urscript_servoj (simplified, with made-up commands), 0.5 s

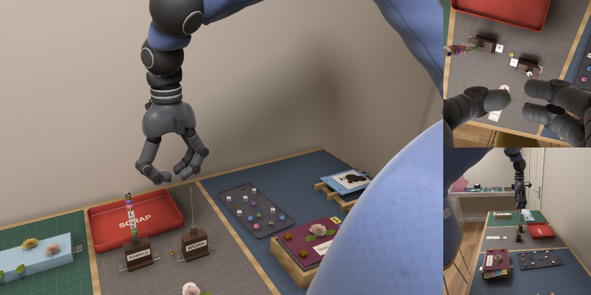R joints 129 8 -104 116 -65 32 -78, 544 142 232, -1 0 -100, 14 -99 0, 13, tips 0 -19 158, 15 17 160, -15 17 160. Torso joints 598. Camera -28 330 609, 78 -42 -46, -48 -88 -1
servoj([2.2566, 0.1400, -1.8091, 2.0246, -1.1369, 0.5539, -1.3583])
rq_move(233)
set_thumb([0.000, -0.019, 0.158])
set_index([0.015, 0.017, 0.160])
set_middle([-0.015, 0.017, 0.160])
set_torso([0.598])

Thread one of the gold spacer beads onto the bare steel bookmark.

servoj([2.2870, 0.0955, -1.8715, 1.9723, -1.0682, 0.5693, -1.9662])
rq_move(234)
set_thumb([0.000, -0.018, 0.158])
